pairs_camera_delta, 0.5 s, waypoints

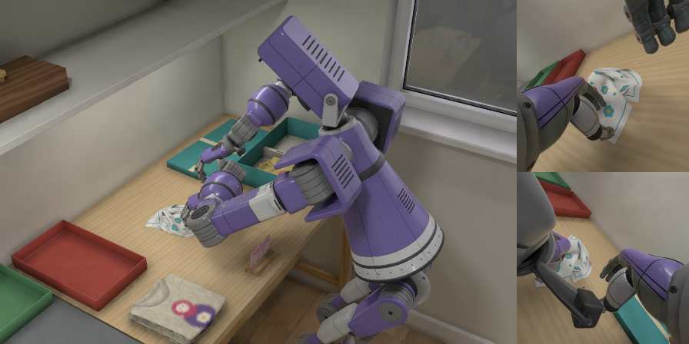R -152 24 2084, -3 83 56, -99 -9 7, 48, tips 15 15 125, 21 78 125, 4 78 125, -12 79 122. L -190 159 2034, -3 83 55, 100 0 5, 46, tips 15 -16 124, 21 -77 125, 4 -77 125, -13 -78 122. Base. Camera 1281, 0 -83 -55

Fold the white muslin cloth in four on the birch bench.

R: position x=+0 y=+0 z=+0 rotation rx=-0.1 ry=+0.1 rz=-0.1 grip=-1 thumb thumb_x=+0 thumb_y=+0 thumb_z=+0 index index_x=+0 index_y=+0 index_z=+0 middle middle_x=+0 middle_y=+0 middle_z=+0 ring ring_x=+0 ring_y=+0 ring_z=+0 | L: position x=-1 y=+8 z=+5 rotation rx=+0.1 ry=-0.2 rz=+0.0 grip=-10 thumb thumb_x=+0 thumb_y=-5 thumb_z=+0 index index_x=+0 index_y=+5 index_z=+0 middle middle_x=+0 middle_y=+5 middle_z=+0 ring ring_x=+0 ring_y=+5 ring_z=+0 | base forward=+0 left=+0 turn_left=+0.0
